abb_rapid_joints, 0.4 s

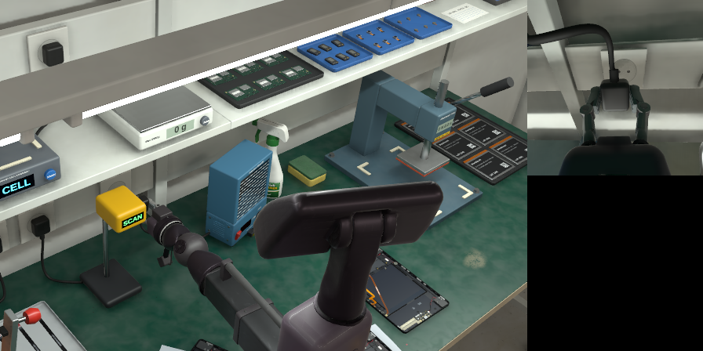R joints -84 107 103 39 -6 -40, 133 881 148, 4 100 -9, -100 4 0, 35. Torso joints 415. Camera -630 -229 1260, 58 56 -60, 74 -66 10
MoveAbsJ [-83.7,107.5,103.0,39.2,-6.5,-39.5], vmax, fine, tool0;
g_MoveTo 35.1;
Set_torso [415.3];

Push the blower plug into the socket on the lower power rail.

MoveAbsJ [-83.7,107.6,103.2,39.0,-6.5,-39.3], vmax, fine, tool0;
g_MoveTo 0.0;
Set_torso [442.6];
